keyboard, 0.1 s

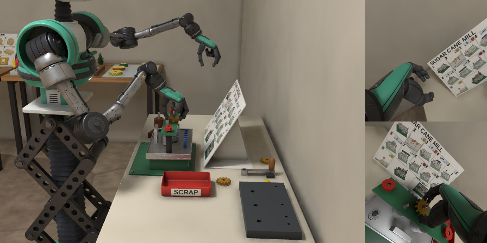R -31 507 1528, 0 100 0, 100 0 8, 38, tips 15 18 124, 23 71 125, 7 70 125, -10 43 56, -22 42 51. L 120 356 1865, 0 100 0, -100 0 7, 38, tips 16 -20 124, 24 -73 126, 6 -73 125, -10 -40 66, -22 -40 59. Base. Camera 692, 0 33 95, 100 0 0

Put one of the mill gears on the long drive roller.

R> f3 x15
